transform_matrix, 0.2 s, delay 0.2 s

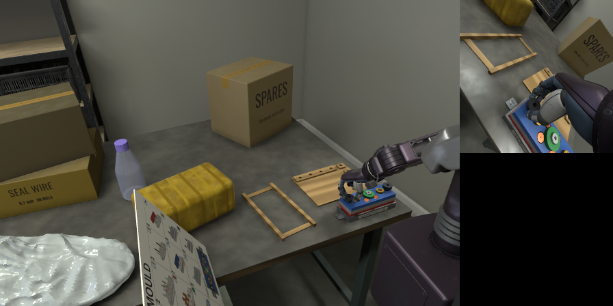R 457 -70 74, 0 0 -100, 89 46 1, 19, tips 11 21 104, 21 51 105, 5 54 105, -8 33 52, -17 33 47. Base. Camera -256 405 741, 84 -14 -52, -20 -98 -7
matrix: -0.460 0.888 0.003 0.457 0.888 0.460 0.005 -0.070 0.003 0.005 -1.000 0.074; gripper: 0.019; thumb: 0.011 0.021 0.104; index: 0.021 0.051 0.105; middle: 0.005 0.054 0.105; ring: -0.008 0.033 0.052; little: -0.017 0.033 0.047
base: 0.000 0.000 0.000

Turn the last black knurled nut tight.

matrix: -0.183 0.983 0.003 0.457 0.983 0.183 0.002 -0.069 0.001 0.003 -1.000 0.074; gripper: 0.003; thumb: 0.018 0.052 0.091; index: 0.017 0.037 0.099; middle: 0.004 0.036 0.096; ring: -0.008 0.033 0.049; little: -0.018 0.033 0.044
